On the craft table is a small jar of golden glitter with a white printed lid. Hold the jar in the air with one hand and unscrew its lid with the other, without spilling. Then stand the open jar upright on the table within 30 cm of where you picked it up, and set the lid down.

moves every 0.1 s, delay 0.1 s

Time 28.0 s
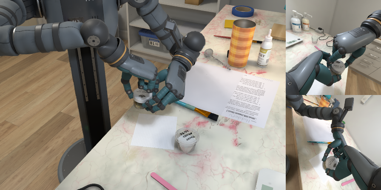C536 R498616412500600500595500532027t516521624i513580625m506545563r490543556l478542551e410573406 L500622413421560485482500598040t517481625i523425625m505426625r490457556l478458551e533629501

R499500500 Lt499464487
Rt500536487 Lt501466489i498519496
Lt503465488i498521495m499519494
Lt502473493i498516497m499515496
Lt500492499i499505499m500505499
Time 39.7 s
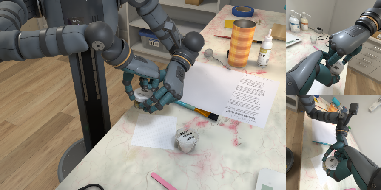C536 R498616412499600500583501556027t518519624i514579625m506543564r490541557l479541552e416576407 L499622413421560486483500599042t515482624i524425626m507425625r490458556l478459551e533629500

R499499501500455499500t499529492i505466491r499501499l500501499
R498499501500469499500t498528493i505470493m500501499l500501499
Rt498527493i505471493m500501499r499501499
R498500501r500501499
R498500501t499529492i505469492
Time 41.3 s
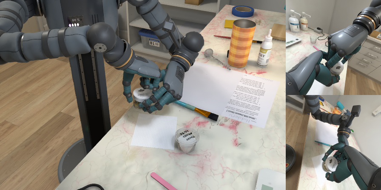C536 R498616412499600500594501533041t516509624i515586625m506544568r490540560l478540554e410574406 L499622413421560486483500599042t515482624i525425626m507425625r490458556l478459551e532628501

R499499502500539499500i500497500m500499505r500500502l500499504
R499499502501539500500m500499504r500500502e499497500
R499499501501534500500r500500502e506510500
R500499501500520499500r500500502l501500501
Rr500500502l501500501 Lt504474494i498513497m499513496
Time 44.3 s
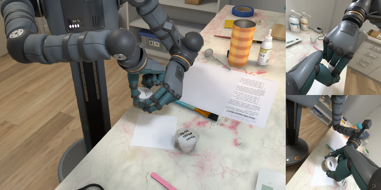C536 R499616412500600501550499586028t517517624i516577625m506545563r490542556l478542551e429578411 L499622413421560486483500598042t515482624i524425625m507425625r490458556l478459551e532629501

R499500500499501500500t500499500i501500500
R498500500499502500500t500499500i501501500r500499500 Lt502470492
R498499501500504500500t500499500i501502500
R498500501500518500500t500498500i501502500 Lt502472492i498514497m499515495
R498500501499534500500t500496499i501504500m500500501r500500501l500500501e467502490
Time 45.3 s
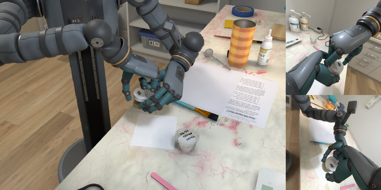C536 R498616412499600500598501518041t516509624i515589625m506542571r490540561l478540555e409575406 L499622413421560486483500599042t515482624i524425625m507425625r490458556l478459551e533629500

R499499502500540500500i500495500r500500502e501497500 Le500500498
R500499501501533500500i500495500m500500502r500500502l501500502
R500499500500518499500m500500501r500500502
Ri500499500r500500502l500500502
Rl500500502
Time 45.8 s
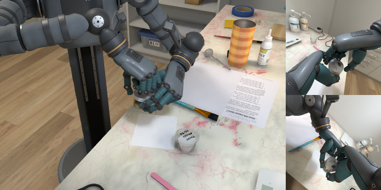C536 R499616413500600500594499465037t515511624i515583625m506543574r490540565l479539558e410573406 L499622413421560486483500599042t515482624i524425625m507425625r490458556l478459551e533629500

hold
Rt500504500i500495500
Rt500510500i500490500
Rt501511499i501489499m500500499r500500499
Rt502527494i503474494m500500497r500500497l500500498
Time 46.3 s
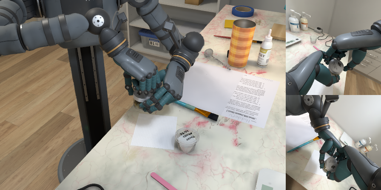C536 R498616413500600499594500466030t515515624i515578626m506543574r490540566l479539559e410573406 L499622413421560487483500599042t515482624i524425625m507425625r490458556l478459551e533629500

Rt504544485i506457484
Rt506549480i507452479m500500497r500500497l501500497
R498500501501492500500t506551478i507450476m500500497r500500497
R498499501501475500500i508450476m500500497r500500497l501501498e496501499
R499498500500463500500t505547480i508450478m500500497r500500497l500500498
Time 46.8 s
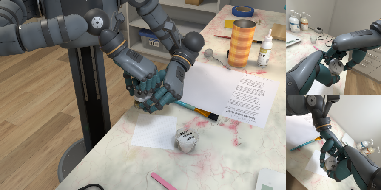C536 R498616413499600501598501482026t515520624i515579625m506544569r490540561l479540556e408574406 L499622413421560486483500599042t514482624i524425625m507425625r490458556l478459551e533629500

R500498500499459499500t505543483i507451481m500500497r500500497l500500498
R500498501500457499500t504539485i507454484m500500497l500500498
R500498501500455499500t503537487i507457486m500500497r500501498l500501498
R499498501500453499500t501535489i507460488m500500497l500501498e532504506
R499497501500452500500t500533490i506462489m500501498r500501498l500501498 Lt503472493m499514496e501501498
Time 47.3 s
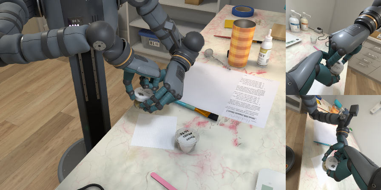C536 R498615412500600500580500560027t517519624i513579624m506544564r490540558l479541553e418578408 L499622413421560486483500599042t515482624i524425625m507425625r490458556l478459551e532629501

R499498501500452500500t500531490i506464490r499501499e549490514 Lt502470492i498515497m499515496
R499499502500467499500t500530492i505468492m500501499r499501499l500501499
Rt500523494i505476495m500501499l500501499
R497500500499498500500t500529492i505469492r500502499
R497500500t501530492
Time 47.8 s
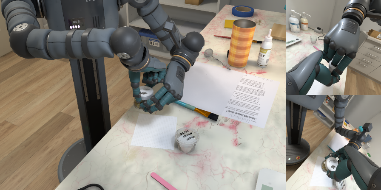C536 R499614412500600500544500590029t514517624i515577625m506545562r490542556l478542551e431575411 L499622413421560486483500599042t515482624i523425625m506425625r490458556l478459551e533629500

Rt503537488i505462487
Rt505541486i506459485
hold
hold
hold
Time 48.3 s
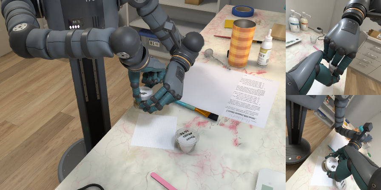C536 R498615412500600500544500590028t513518624i516577625m506545562r490543556l478542551e431575411 L499622413421560486483500599042t515482624i523425625m506425625r490458556l478459551e533630500

Rt505540486i504460486 Lt502471493i499515497
Rt505539487i504461487
Rt505538488i503462488
R498497501t507538487i500461486
R498494501t509539487i499460485e502493500 Lt502472493m499514496
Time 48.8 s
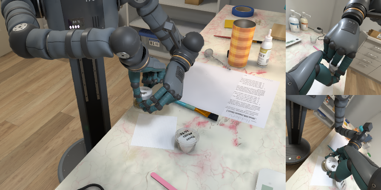C536 R498614412500600500544500590027t510519624i525576626m506545562r490543556l478542551e431575411 L499622413421560486483500599042t515482625i524426625m506425625r490458556l478459551e533630500

R499490501t512542485i496458483e502488501 Li499514497e499498500
R499486501t515546481i495455479e502488502 Lt502473493m500513496
R499483501t514545482i501455481e502486503
R498481499500501500500t508542485i505460486e503484502
R494485490500506500500t501536489i506464489e497489499 L502499498
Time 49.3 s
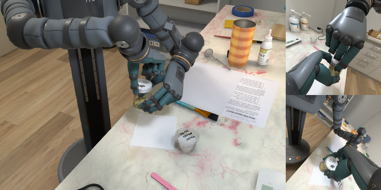C536 R499606412500600500544500590028t524518624i513577625m506545562r490543556l478542551e431567412 L499621413421560486483500599042t515482625i524426625m507425625r490458556l478459551e533629500

R490493480500512500500t495532491i505468491e491498496 L505500495500499499500
R488501474500514500500t494528493i504472493 L506500494
R488507473500514500500t496527493i502473493 L509499493500498500500
R488513474500513500500t498526494i504475494 L518499486500497499500t502474494i498513498
R489516475500513500500 L528499478500496498500
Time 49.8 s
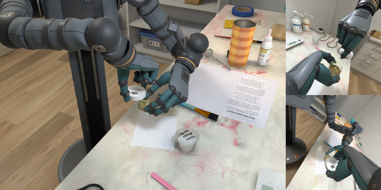C536 R493608398500600500565500576029t518517624i515577625m506545562r490543556l478542551e424569409 L505622408422561484480500598042t515482625i524426625m507425625r490458556l478459551e535628497

R490519477500512500500t500532491i504469491 L532499475500495498500
R490522479499512500500t502536489i505466489 L533500475499494499500m499512497
R490524481499512500500t502538488i506463488 L533502476499494498500t502476494i499512497
R491525483499511499500t502540487i506462487 L533503476500494498500t502476495
R493527486500511499500t502540486i504461486 L534505477500494498500t502477495m500511497
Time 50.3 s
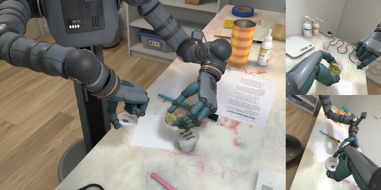C536 R488620386500600500580500559028t514517624i523576626m506545562r490543556l478542551e418575408 L524623393426563476470501595042t515482625i524426625m506425625r490458556l478459551e538623486

R494529488500511500500t507547481i498454480 L534508478499494498500t502474494i498513498m500513497
R495530491499511500500t513550478i498451476e493513500 L532514480499494498500t502472493i498514497m500514496
R495529494499511500500t513548479i503452478e492512500 L529519482500494498500t502471492
R497521497500508500500t510544483i505455482e497509501 L524526485500494498500t502472493
R498513500500505499500t505538486i506455484 L519532489500495498500i499513497m499513496
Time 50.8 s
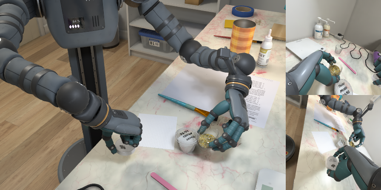C536 R486636381500600500591500542026t519521624i514580625m506545562r490543556l478542551e414582407 L542632381431565468461502592042t515482625i524426625m507425625r490458556l478459551e539619478

R499506502t501537486i507455485 L511527495500496498500t502473493
Rt498534488i507458487 L503517498
R498499501500500500500t498532489i507460488 L500510500t502474494
Rt498531490i504461489 L499507501500499499500
Rt501533489i500458486 L499507501
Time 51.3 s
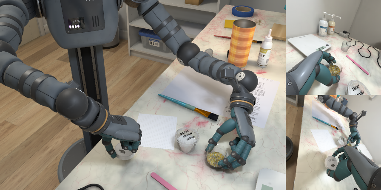C536 R486638381500600500591500541027t514519624i522578626m506545562r490543556l478542551e413583407 L545642379433566466457503590042t515482625i524426625m506425625r490458556l478459551e537621476

Rt507541485i500454482 L499506501
Rt506540486i506460486 L499503501
Rt506536488i502462487
Rt504534490i505465490
R499499501t502531491i503468491
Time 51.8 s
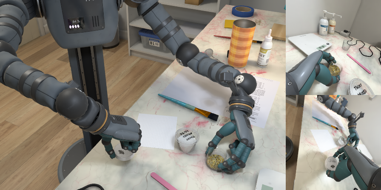C536 R486637381500600500591500541028t516518624i523577626m506545562r490543556l478542551e413583407 L545644379433566466457503590042t515482625i524426625m506426625r490458556l478459551e536621476

Rt504535489i497463488
Rt505537488i501461487 Li498512498m500512497
Rt504536489i504464489 Lt501482497i499507499m500507498r500500502l500500501
Rt503535490i500465489 Lt501497499i499496500m500497499r500501504l500501503
Rt508545482i495454480 Lt500508500i500490500m500490500r500501506l500501505
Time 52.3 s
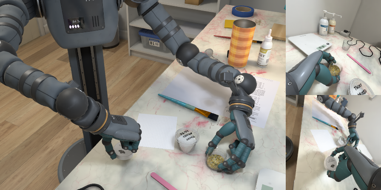C536 R486637381500600500591500541028t515518624i519577626m506545562r490543556l478542551e413583407 L545644379433566466457503590043t515483625i524425626m507424625r490458558l478459552e536621476

Ri503454481 Lt500510500i500489500m500489500r500501504l500501504
Rt506543484i503458484 Lt500511500i500492500
Rt504539486i505461486 Lt500505500i500497500r500500502l500500502
Rt501535489i505464489 Lt500501500m500499500r500500502
Rt499532490i505468491 Lm500501500r500500502l501500502
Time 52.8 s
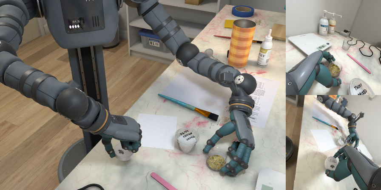C536 R486637381500600500591500541028t521518624i513577625m506545562r490543556l478542551e413583407 L545644379433566466457503590064t515493625i524414626m507414625r490459563l478460557e536621476

Rt498529492i505471493 Lr500500502
Rt497527493i504473494
Rt497525494i504474494 Ll500501501
Ri504474494 Lr500501501
R498500502t499527493i505471493 Lt500503500i500497500m500496500
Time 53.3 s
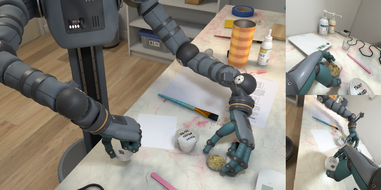C536 R486637381500600500591500541029t517518624i514577625m506545562r490543556l478542551e413583407 L545644379433566466457503590063t515492625i524414626m507414625r490459565l478461559e536621476

R499506501t500530492i505469492 L501497502t500507500i500493500m500492500
R499512501t501534490i505464489 L504494503i500493500l501500500
R499512502t502538488i505461487 L508491505
R499510502t502538487 L511489507
R499508501t502537488 L515485509
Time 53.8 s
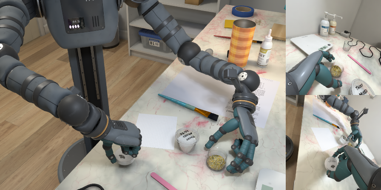C536 R486643381500600500591500541026t510519624i532574626m506545562r490543556l478542551e414586408 L549641381433566466457503590077t515499625i524407626m507407625r490460566l479461559e538620477

R498507501t511547480i489455478 L516482510
R498505501t519548478i485455475 L517480510
R498503501t523548478i489452474 L516480510
Rt523546479i499450476 L515479509
Rt515541482i503450480 L515479509
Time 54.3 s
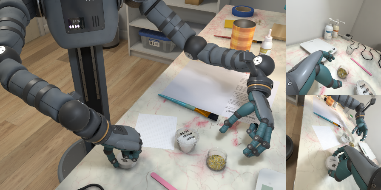C536 R486645381500600500591500541025t520524623i516583625m506545562r490543556l478542551e414587408 L559630386433566466457503590078t515499625i524407626m507407625r490460566l479461559e544614478

Rt505536485i505450483 L514479509
Rt497533487i508453485 L512479508
Rt493530490i507456488 L506487505
Rt493528491i507459489 L501495502
Rt492527492i505461490
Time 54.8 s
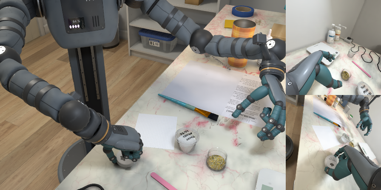C536 R486645381500600500591500541027t524521624i518581625m506545562r490543556l478542551e414587408 L564623388433566466457503590078t515499625i524407626m507407625r490460566l479461559e547610478

Rt496530490i502461489
Rt499533489
Rt499532490i504465490
Rt501535488i500461487
Rt504541484i501456483
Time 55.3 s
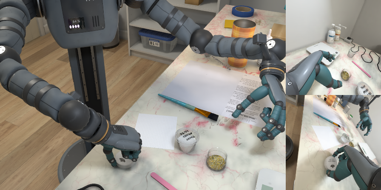C536 R486645381500600500591500541028t517519624i515578625m506545562r490543556l478542551e414587408 L564623388433566466457503590078t515499625i524407626m507407625r490460566l479461559e547610478

Rt504540486i505459486
Rt503537487i506461487
Rt502535488i504462488
Rt501534489i505464489
Rt500518496i503481497
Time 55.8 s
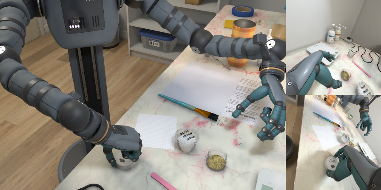C536 R486645381500600500591500541028t518519624i513578625m506545562r490543556l478542551e414587408 L564623388433566466457503590078t515499625i524407626m507407625r490460566l479461559e547610478

Rt500501500i501500500
Rt500499500i500501500
Rt500499500i500502500
Rt500498500i500501500
Rt500498500i500502500
Rt499489499i501508500m500499504r500499504l500498503
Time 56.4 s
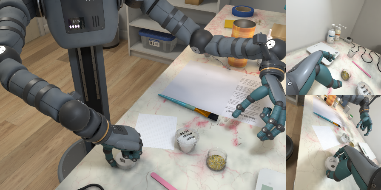C536 R486645381500600500591500541032t518516624i514581625m506545562r490543556l478542551e414587408 L564623388433566466457503590078t515499625i524407626m507407625r490460566l479461559e547610478

Rt498485499i502512500m500498507
Rt497485499i502513500m500499508r500498507l501498506
R499500502t498496500i502509500m500499507l501500504
R499496502t499502501i501505500m500500505r500501503l501500502
R499489501t500504501i500499500r500500502l500500502
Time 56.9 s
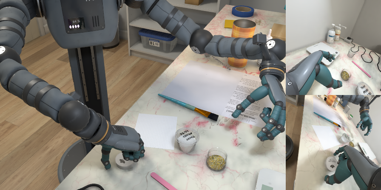C536 R486645381500600500591500541053t515502624i516596625m506543572r490541563l479540557e414587408 L564623388433566466457503590078t515499625i524407626m507407625r490460566l479461559e547610478

R497482503497500498500i499495500r500500502 L498499501
R494477507493500494500t500502500i499493500
R491474509491500492500i500493500l500500501
R490474510490500491500i500496500r500499501e465487499
R491475510490500490500
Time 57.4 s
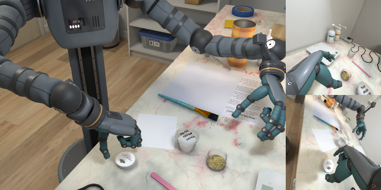C536 R484634383509599489591496541045t515506624i515589625m506543574r490541565l478540558e399582407 L564623388433566466457503590078t515499625i524407626m507407625r490460566l479461559e547610478

R491475510491500491500l501499501
R491474510491500491500
R491474510490500491500
R493481508492500493500
R496491504
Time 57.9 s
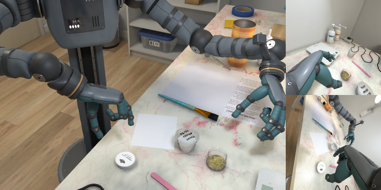C536 R480620388525592471590489542045t515506624i515588625m506543574r490540566l479539559e384577410 L564623388433566466457503590078t515499625i524407626m507407625r490460566l479461559e547610478

hold
hold
hold
hold
hold
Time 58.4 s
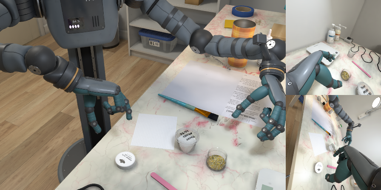C536 R480619388526592469590488542045t515506624i515588625m506543574r490540566l479539559e384577410 L564623388433566466457503590078t515499625i524407626m507407625r490460566l479461559e547610478

hold
hold
hold
hold
hold
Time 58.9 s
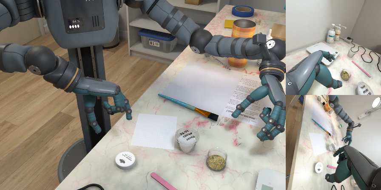C536 R480619388526592470590488542045t515506624i515588625m506543574r490540566l479539559e384577410 L564623388433566466457503590078t515499625i524407626m507407625r490460566l479461559e547610478

hold
hold
hold
hold
hold
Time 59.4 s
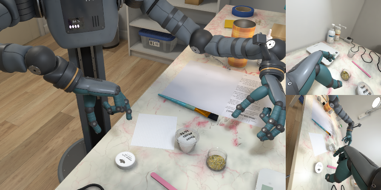C536 R480619388526592470590488542045t515506624i515588625m506543574r490540566l479539559e384577410 L564623388433566466457503590078t515499625i524407626m507407625r490460566l479461559e547610478

done
